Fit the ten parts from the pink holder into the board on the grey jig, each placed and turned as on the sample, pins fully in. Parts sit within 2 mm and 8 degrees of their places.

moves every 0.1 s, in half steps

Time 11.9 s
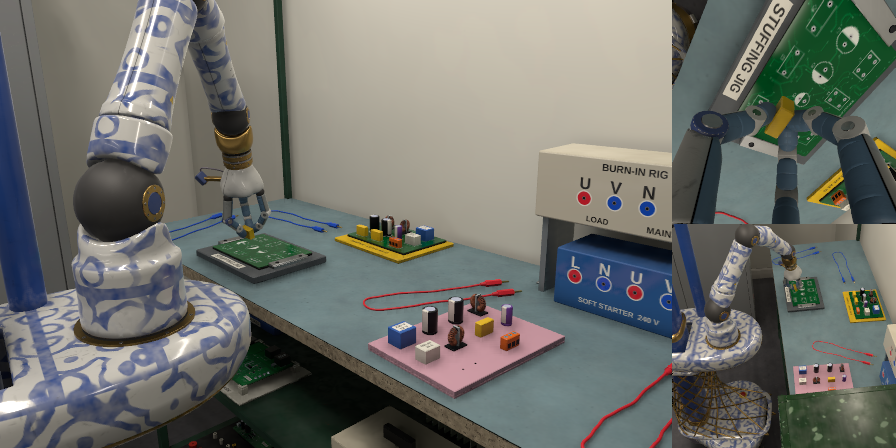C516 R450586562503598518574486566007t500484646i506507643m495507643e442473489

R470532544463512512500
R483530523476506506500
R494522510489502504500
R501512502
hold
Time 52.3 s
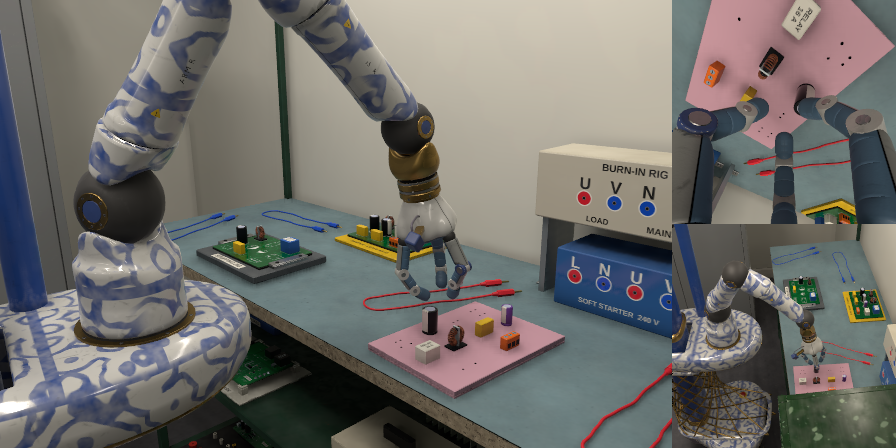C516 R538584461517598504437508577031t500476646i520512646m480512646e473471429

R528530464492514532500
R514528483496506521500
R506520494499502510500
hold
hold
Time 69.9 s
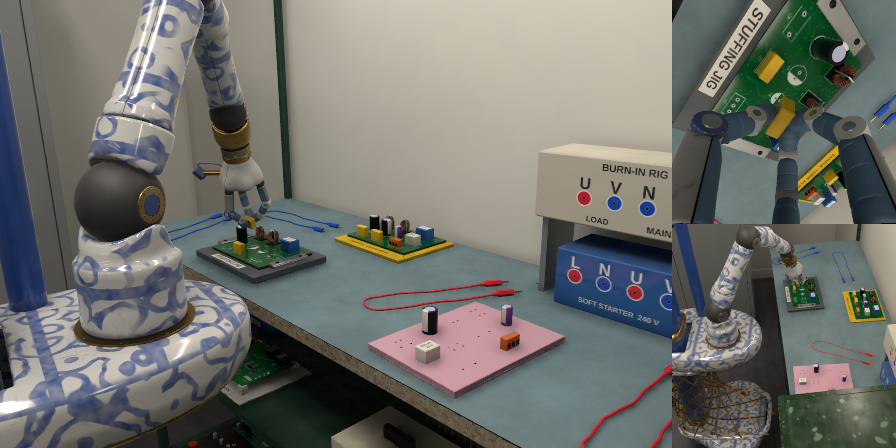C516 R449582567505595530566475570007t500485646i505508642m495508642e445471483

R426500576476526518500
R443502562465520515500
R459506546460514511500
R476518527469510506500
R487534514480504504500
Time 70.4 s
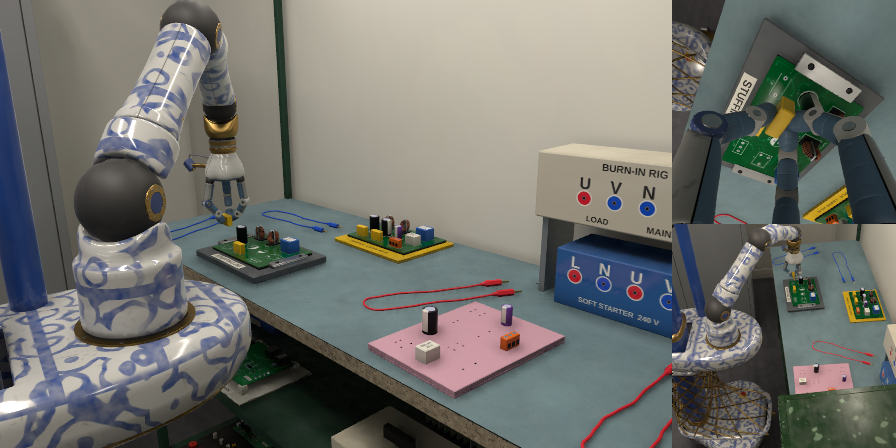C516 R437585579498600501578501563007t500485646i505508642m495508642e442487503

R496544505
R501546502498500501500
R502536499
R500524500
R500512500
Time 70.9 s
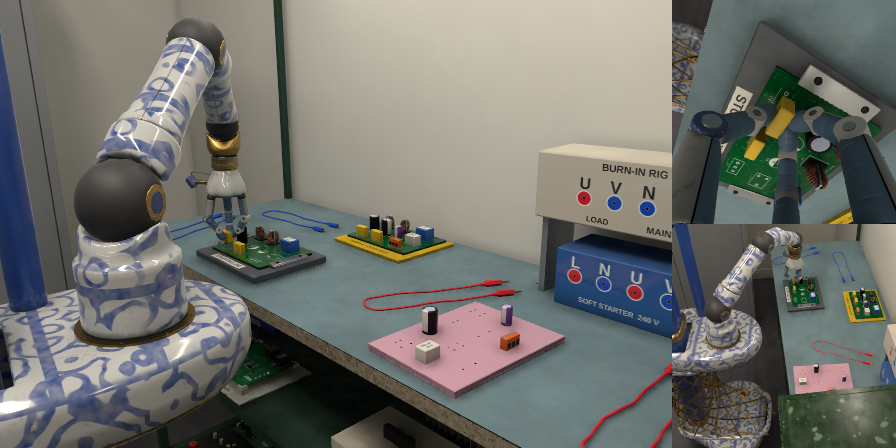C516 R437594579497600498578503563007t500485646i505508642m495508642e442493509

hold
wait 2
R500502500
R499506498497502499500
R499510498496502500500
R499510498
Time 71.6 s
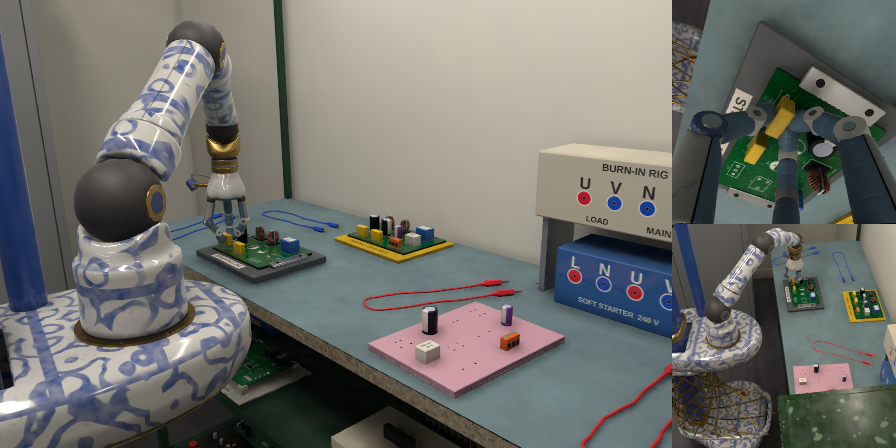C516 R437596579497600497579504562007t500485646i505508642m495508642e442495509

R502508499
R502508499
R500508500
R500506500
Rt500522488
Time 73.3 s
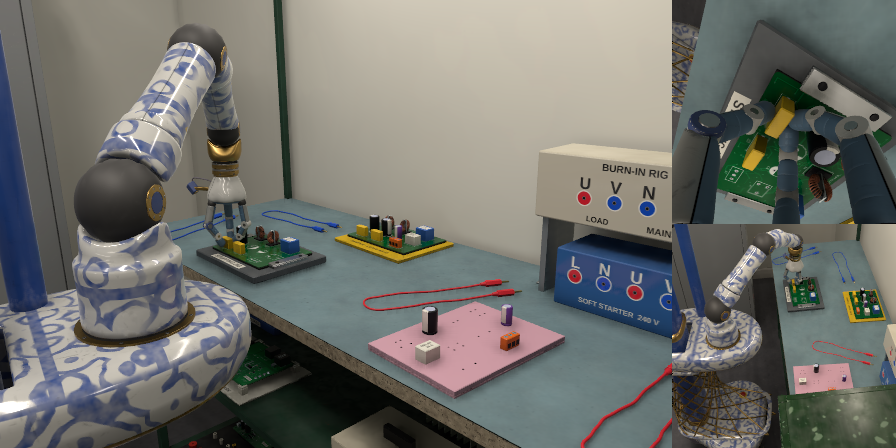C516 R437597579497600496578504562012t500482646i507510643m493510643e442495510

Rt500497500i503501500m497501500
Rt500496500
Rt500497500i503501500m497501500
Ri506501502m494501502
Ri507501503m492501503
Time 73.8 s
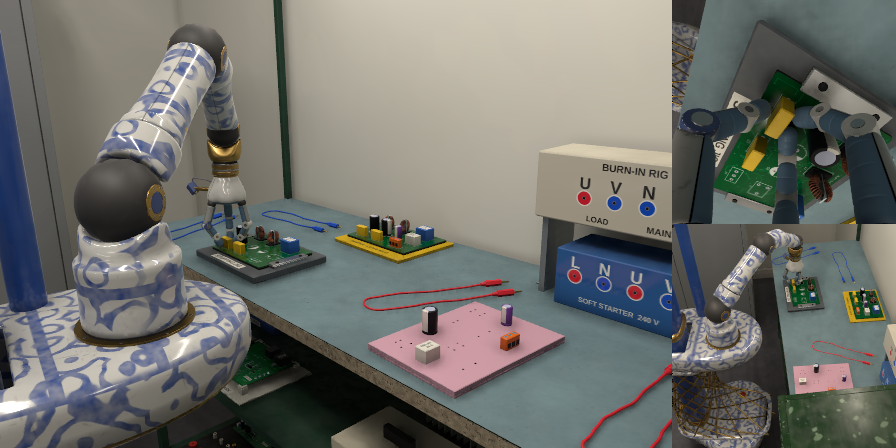C516 R437597579497600496578504562020t500478646i513511644m488511644e442496510

R500490500t500499501i507501503m493501503
R500478500i505501502m495501502
R500462500m497500501
R502446499t500499500i503500501m497500501
R505444493511500499500t500498500i503501501m497501501
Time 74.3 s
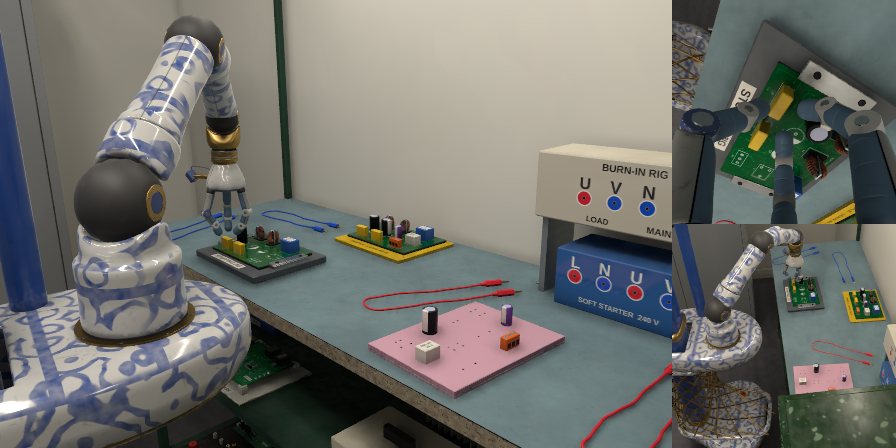C516 R437589579497600497578504562029t500477647i519512646m481511646e442492508

R513450482523500496500m498501500
R527468462534502495500
R544486443542502493500i501500500
R564498421540502489500
R578498406528502489500
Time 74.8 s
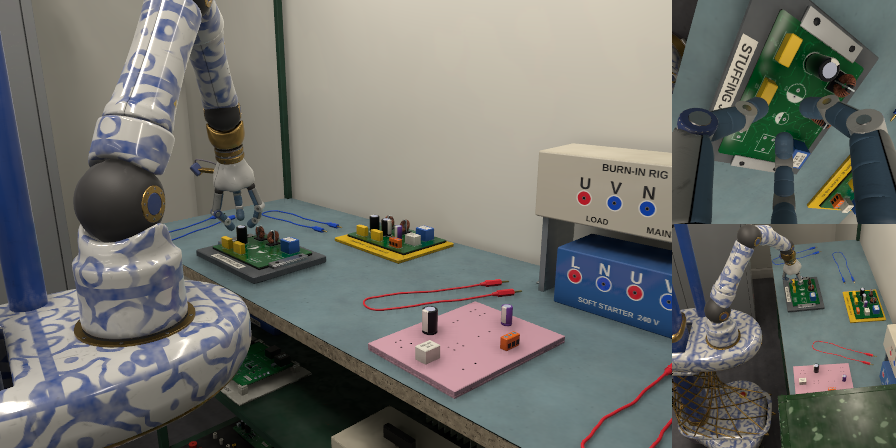C516 R446583568503596526579481559032t500476647i521512647m479512646e443473488

R588500398513502490500
R592500394500502491500
R593500391493504492500
R592500394492504490500
R592500394492504490500
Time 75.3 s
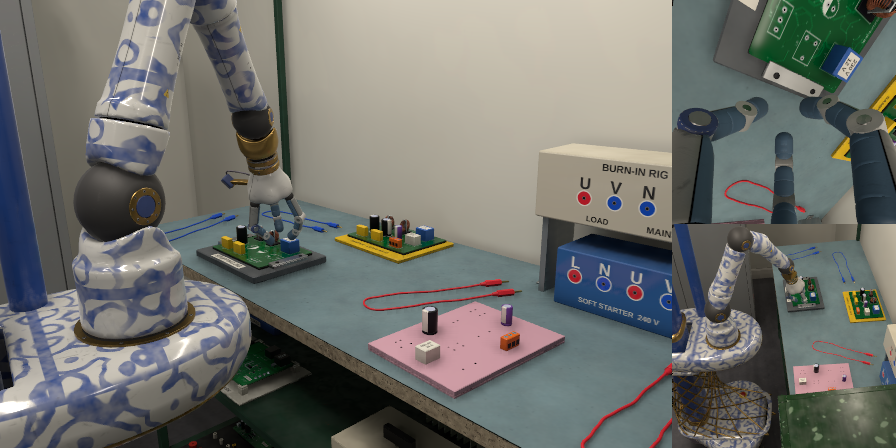C516 R473583539513595530578472556033t500475647i521512647m479512646e446464470

R594500393491504491500
R595500395491504491500
R595500395489504492500
R595500395488504491500
R594500393488504491500
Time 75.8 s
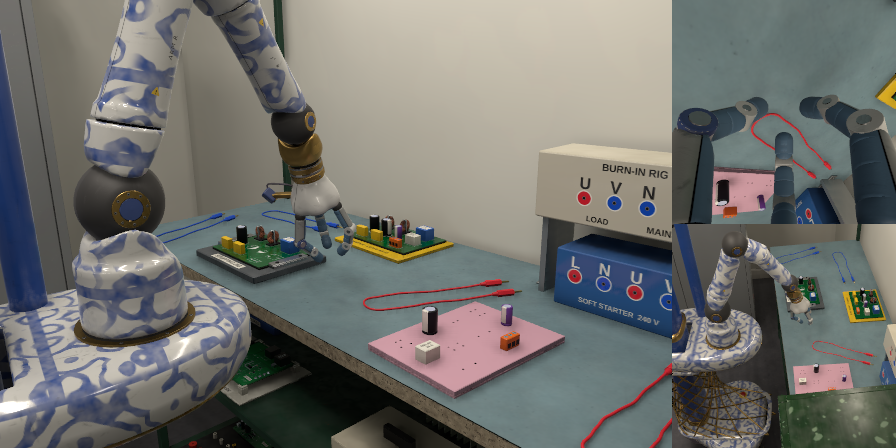C516 R497583510521595522577470556033t500475647i521512647m479512646e450462458

R595500395491504491500
R595498395491504491500
R596500394487504493500
R593500396486504499500
R589502405484502509500
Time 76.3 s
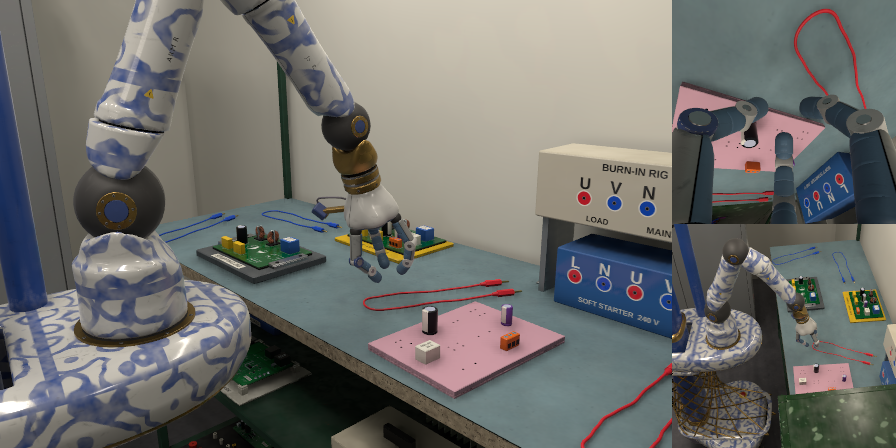C516 R522583483525596512578473556033t500475647i521512647m479512646e457463450

R584504412483502519500
R567516431483502528500
R549528452485502531500
R528530473490500526500e570540493
R514526488494500515500e544528494
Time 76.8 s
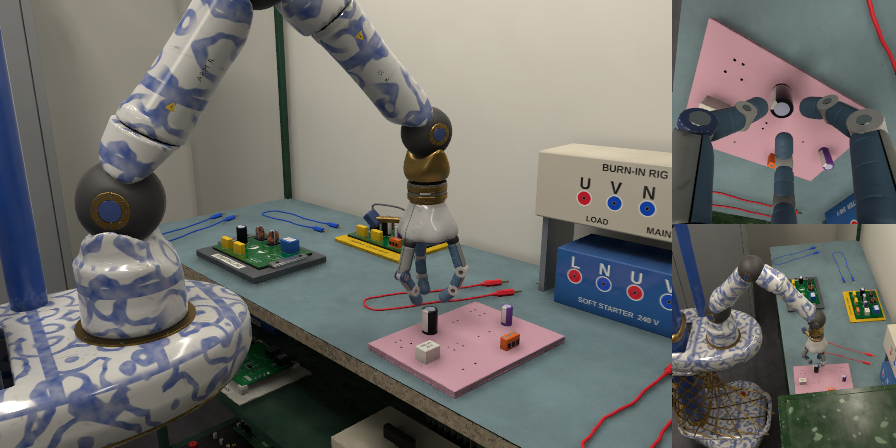C516 R534589469501600500582499558033t500475647i521512647m479512646e475472446

R504516495498500505500e520514498
hold
hold
hold
hold
R502504499500498500500
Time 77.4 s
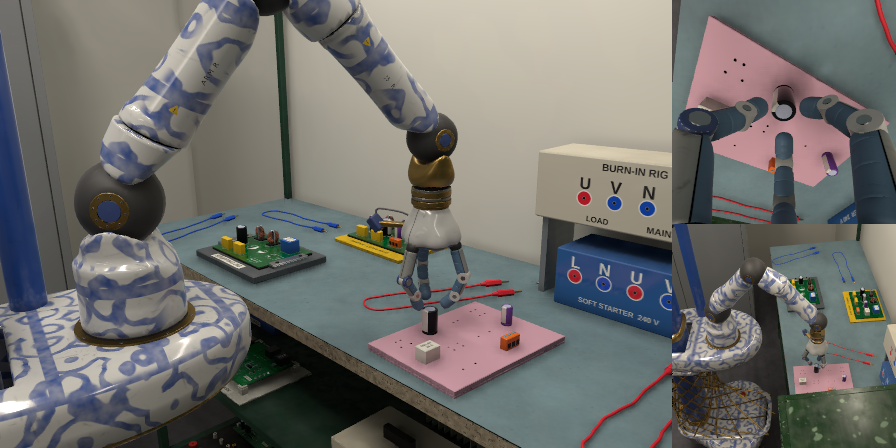C516 R535590468500600500582500558033t500475647i521512647m479512646e478474446

R502510499500496500500
R500518500
R500522500500498500500
R500520500
R500516500t500503500i497498500m502499500
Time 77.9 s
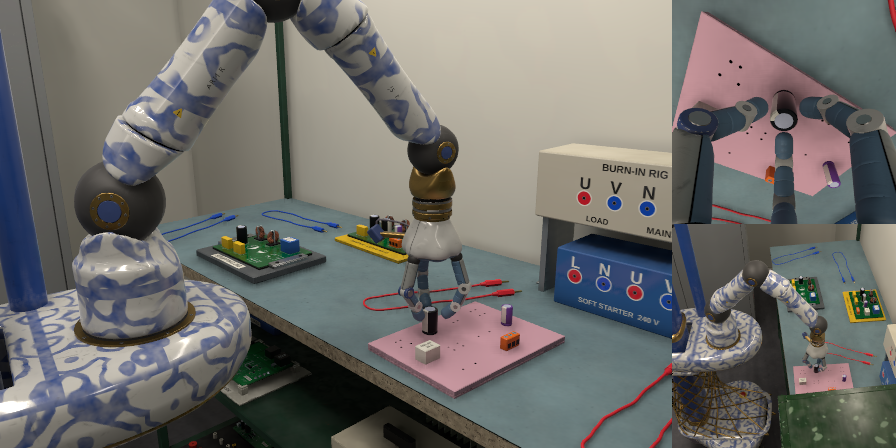C516 R535595468500600500580500560032t500476647i521512647m479512646e480476447

Rt500505500i495497500m504498500
R500504500t500505500
R500502500t500505500i495497500m504498500
Rt500505500i495497500m504498500
Rt500500499i499500499m504497500
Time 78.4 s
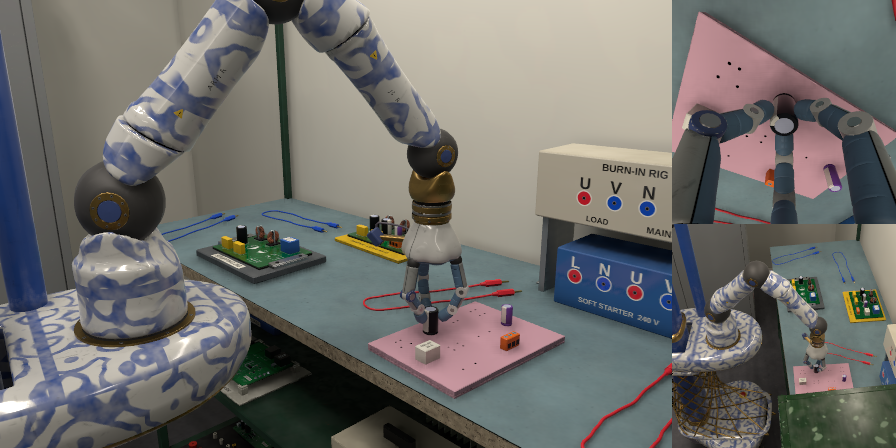C516 R535596468500600500580500560022t500481647i516510648m483510647e481476447

Rt500505497i493496496m506496497
R500500500t500514493i482489489m517490490
R500490500t500518491i478487486m520489487
R498476501501500497500t500517492i479488487
R491456509501496490500
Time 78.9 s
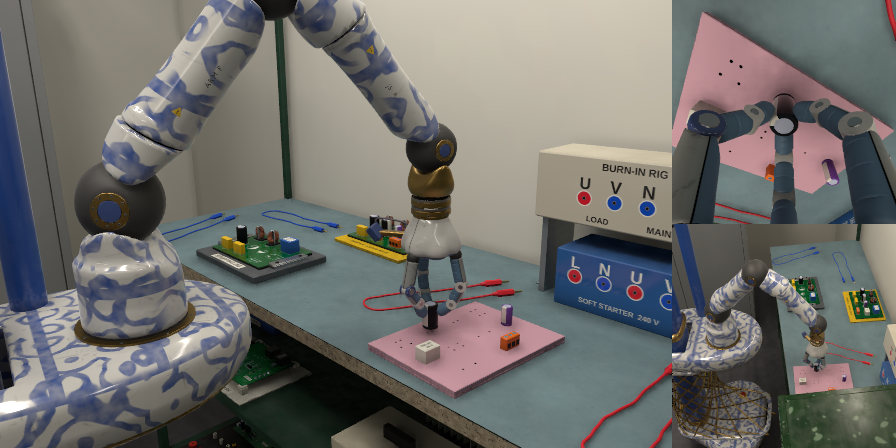C516 R535593468502600500580498560019t500482646i515509646m485509646e480475447

R480438522505490481500m518490489
R464432543509482472500i480487487
R447436561511474466500
R431456582509464470500
R421478597507458480500
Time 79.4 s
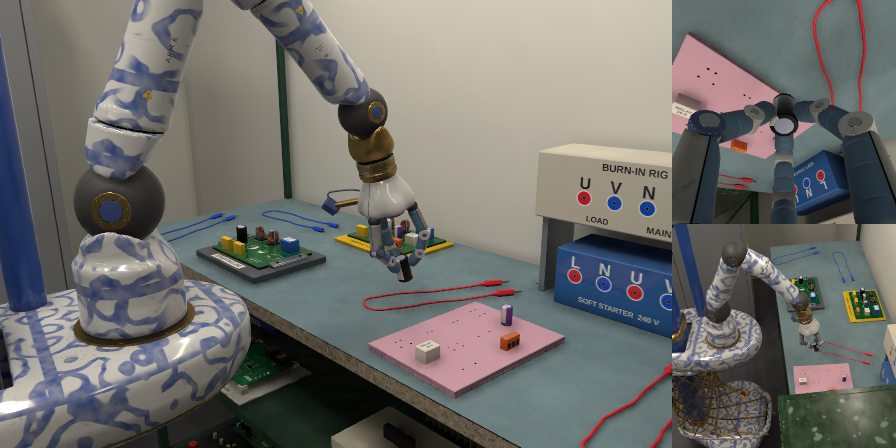C516 R523578484525596511561475575019t500483646i515509646m485509646e458463447

R417492606503454489500
R417500606501454497500t500518491i477486485m521488486
R416502609500454500500t500517492i479486487m519489488
R415502611500452500500t500518490i477485485m521488486
R415500611500452500500t500520489i475484483m523487484
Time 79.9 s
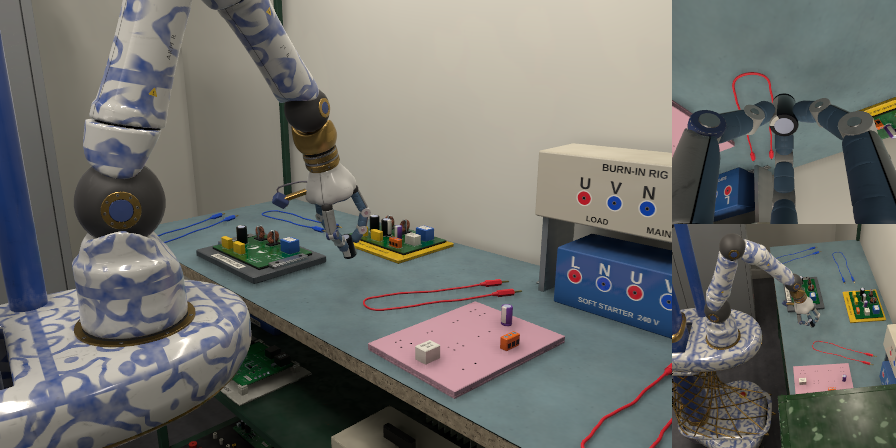C516 R500578513522595521524473593018t500483646i515509646m485509646e451461453

R415500611499452498500t500523488i472483480m526485482
R417500610499454498500
R415502611501454497500
R416500609501454497500i473482480
R414500609501452497500
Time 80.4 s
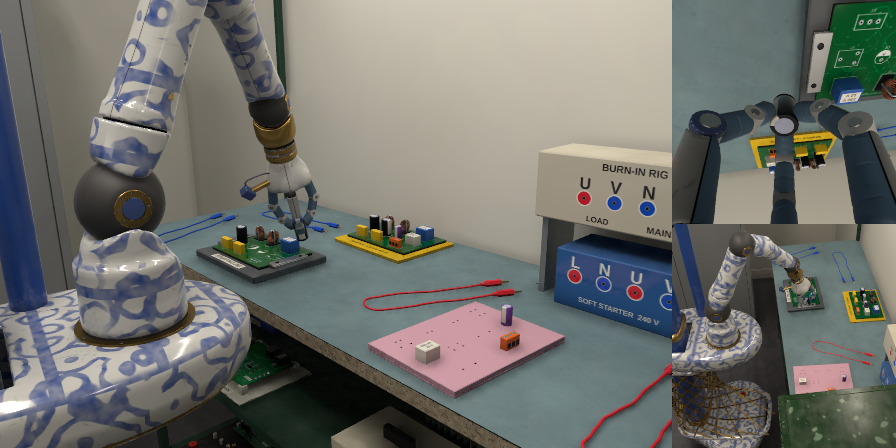C516 R478578542515595528483475595018t500483646i515509646m486509645e452464464

R414500609500452496500
R416500609498454497500e522534563
R420500607490456499500
R425500604479458503500
R440502589468466504500t500517491i479486486m519489488
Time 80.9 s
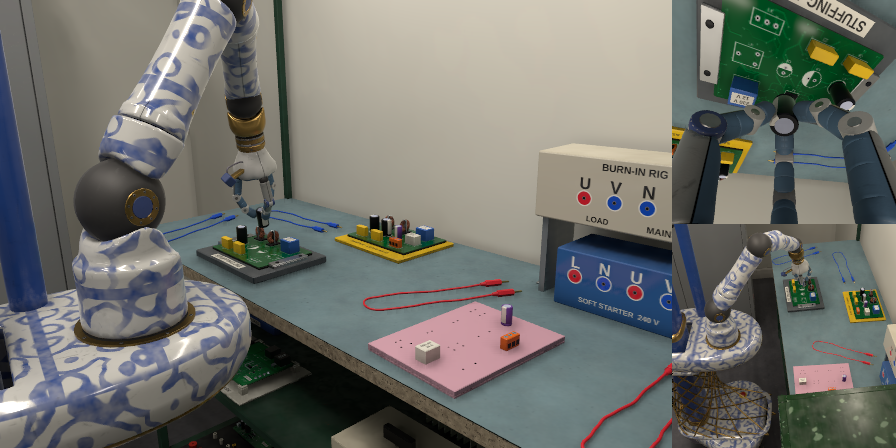C516 R457578569505598520447485583018t500483646i515509646m486509645e458475483

R453504567462474505500t500516492i480486487m518490489
R471518542469482506500t500517491i479485486m519489488
R483534523480490504500t500519490i476484484m522487486
R494544510t500518491i478485485m520488487
R499546503t500516492i480486487m518489489
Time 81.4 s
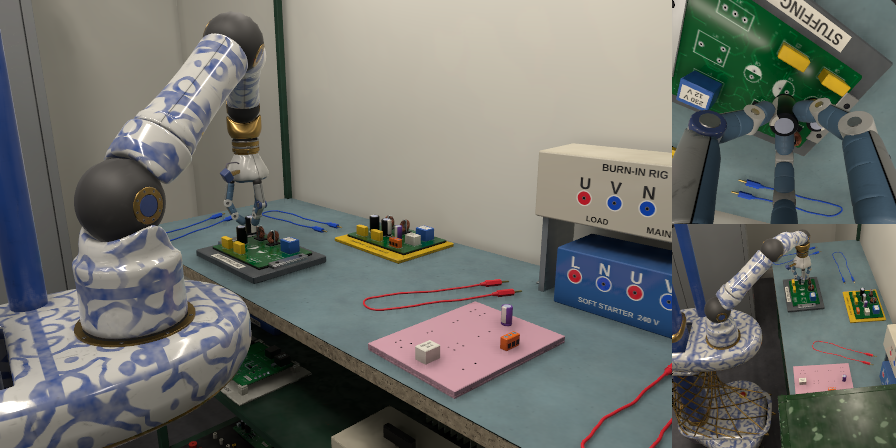C516 R451586577500600500438500578018t500483646i515509646m486509646e459492502

R502536499
R502526499500500500500
R500512500
hold
hold
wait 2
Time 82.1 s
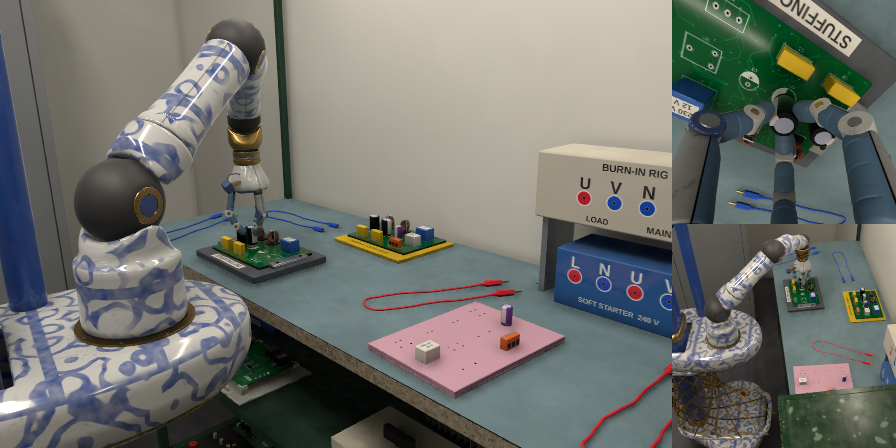C516 R451591577500600500438500578018t500483646i515509646m485509646e459494503

R500500500
R500502500497500499500
R500506500496500500500
R499508498
R502508499
R502508499
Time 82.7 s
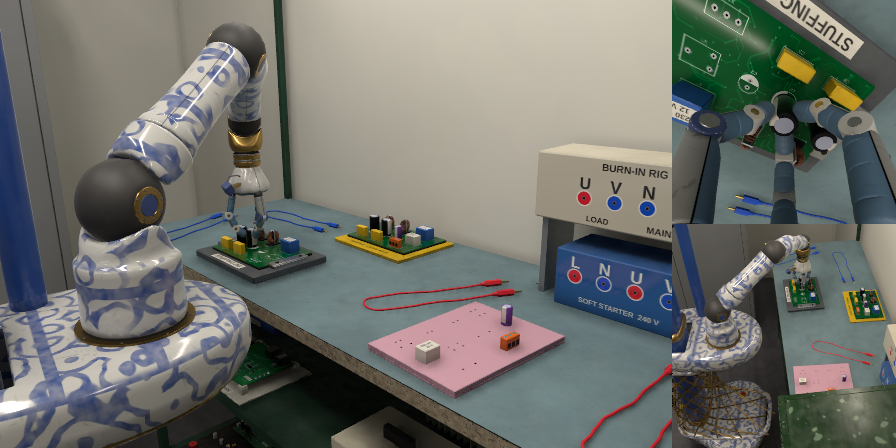C516 R451592577500600498438502578018t500483646i515509646m485509646e459496505

R500506500
hold
Rt500518490i478485485m520488487
Rt501517491i479485486m519489488
Rt501520490i477484484m522487486
Rt500510495i488491493m512493494
R500502500t500500501i499500500m501500500
Rt500499500i501500500m499500500
Rt500499500i501501500m499501500
Rt500498499i501501499m498501499
Rt500498500i502501500m498501500
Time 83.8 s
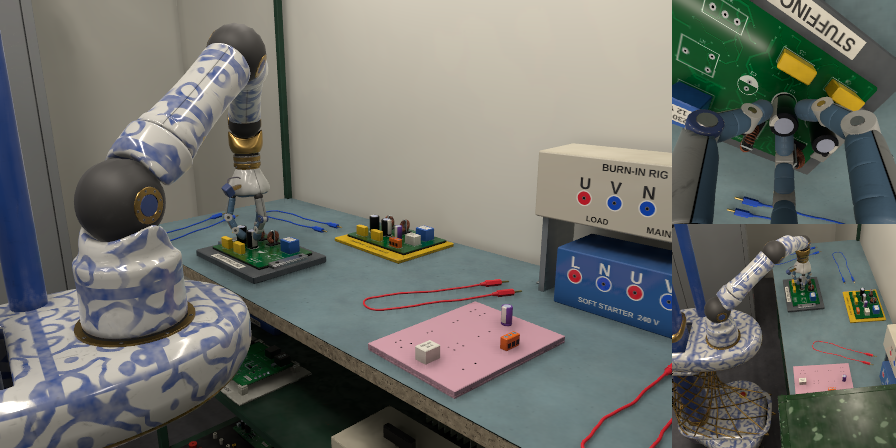C516 R451593577500600498438502578023t500480647i517510646m484510646e459496505

Rt500495500i505503500m495503500
Rt500496500i504502500m496502501
hold
hold
R500492500
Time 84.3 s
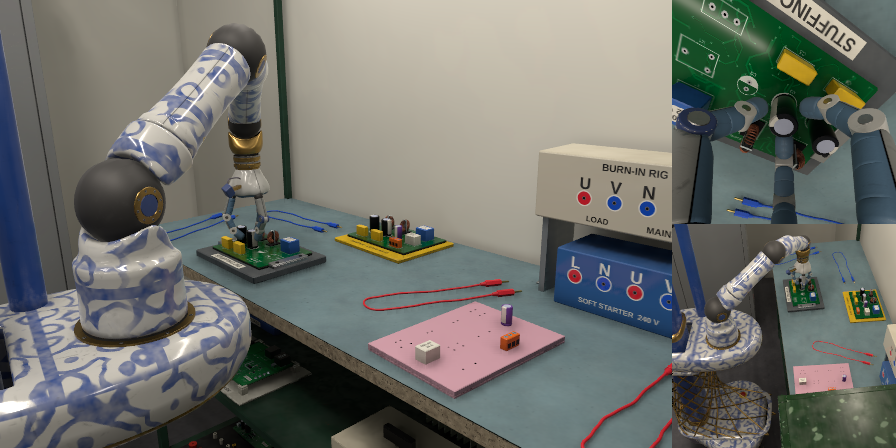C516 R451593577500600498438502578033t500475646i521512646m479512646e459496505

R500482500
R503468496503500498500t500494500i505503500m494503500
R505456493508500498500t500493500i506504500
R510458481519500496500
R519472464534500495500
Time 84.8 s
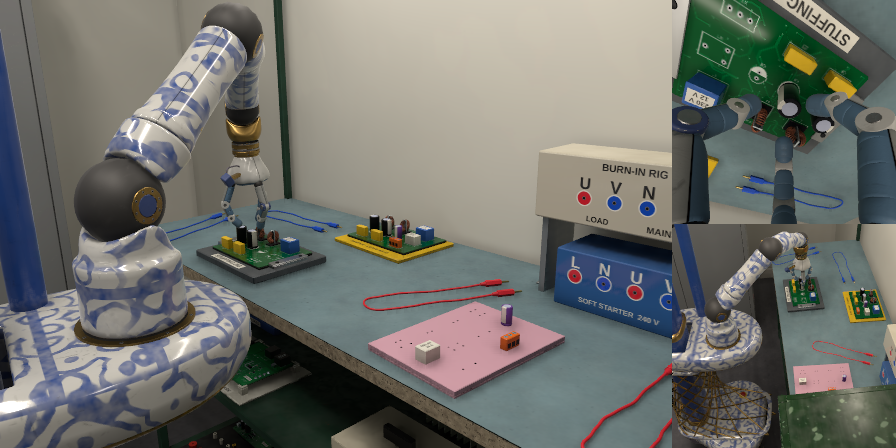C516 R453585574502600508438495578045t500469646i527516646m474515646e459489499

R532486439541500491500m499501500
R546494415538500490500
R557498397525502491500
R566502385511502491500
R571502380500502491500
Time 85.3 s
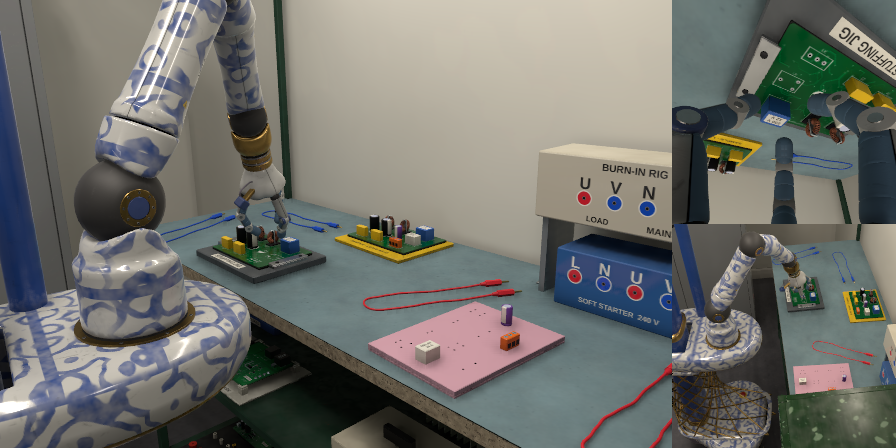C516 R467583551511594532437482576047t500468646i527516646m473516646e456469474

R572500379493502492500
R573500377490504494500
R574500378490504494500
R574500378489504492500
R574500378489504492500
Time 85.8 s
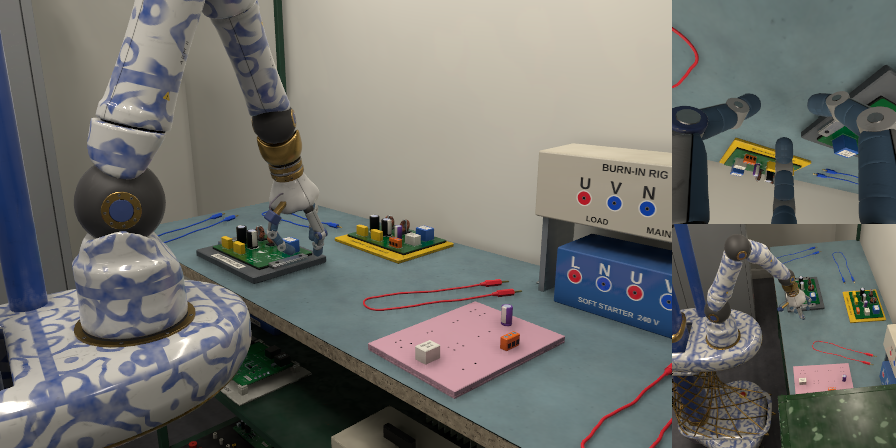C516 R485584522517595525438490578047t500468646i527516646m473516646e454463456

R574500378489504492500
R575498380487502493500
R574498378485502494500
R576498378485504494500
R574498378487504493500
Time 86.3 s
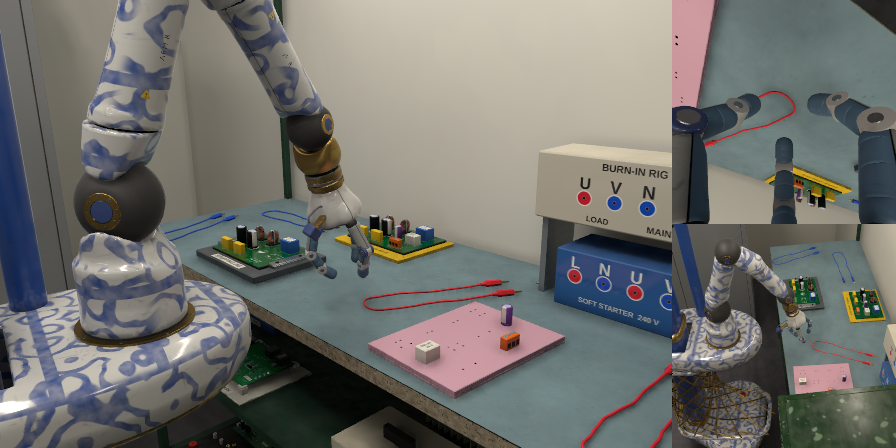C516 R506584487524596514441503580047t500468646i527516646m473516646e452461444

R574498378489504492500
R574498378489504492500e515506457
R576500382489504497500e525510454
R573506388488502507500e543520451
R566520401486502519500e567534444
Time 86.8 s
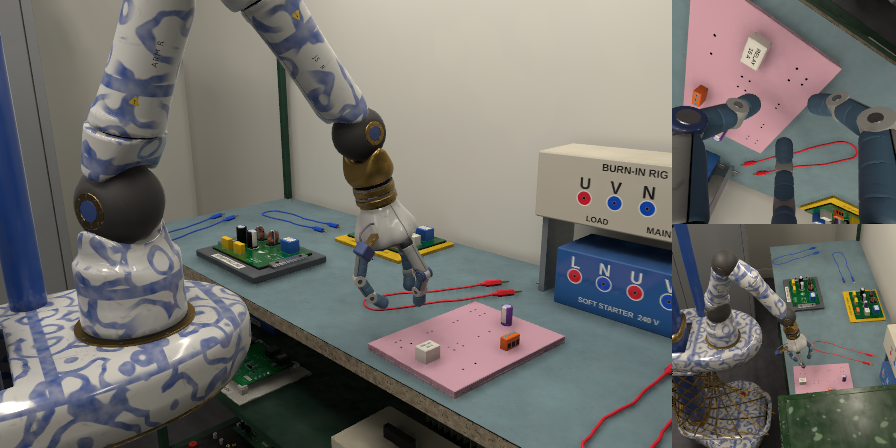C516 R523584459525597506442510581047t500468646i527516646m473516646e458463432

R555534419489502529500e583548444
R543544442492502534500e590558452
R528544464495500528500
R514534483496500518500
R504520495
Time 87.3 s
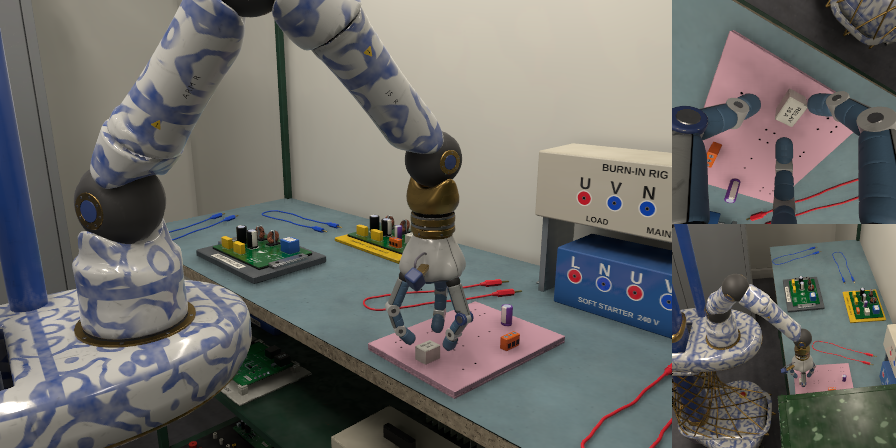C516 R532594444500600500442500581047t500468646i527516646m473516646e477475421

hold
hold
hold
hold
R502504499
R502510499
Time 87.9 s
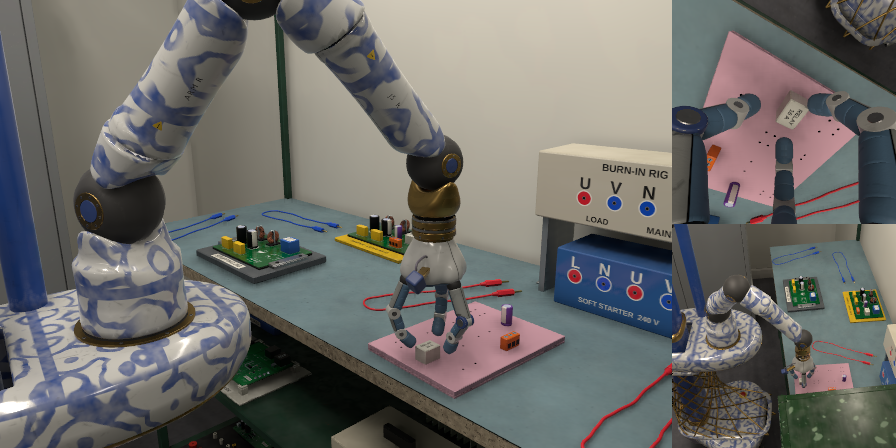C516 R532595444500600500442501581047t500468646i527516646m473516646e478476422

R500516500
R500520500
R500518500
R500514500t500502500i498499500m502499500
R500508500t500504500i496498500m504497500
